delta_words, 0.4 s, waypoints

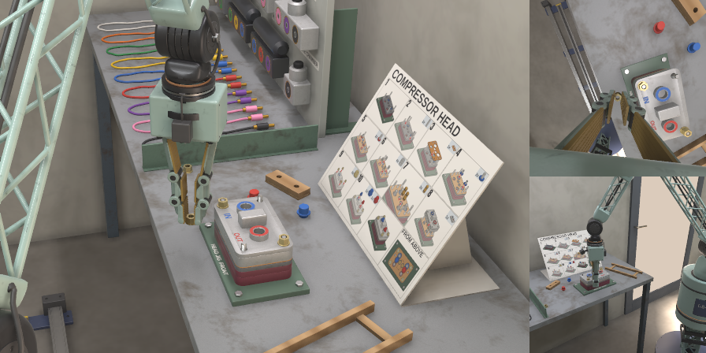R -113 842 1321, 0 100 1, 99 0 -16, 16. Base. Camera 930, 1 50 86, 100 -3 0

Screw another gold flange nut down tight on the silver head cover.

R right 21 up 23 near 23 ccw 36 close 3 B500500500
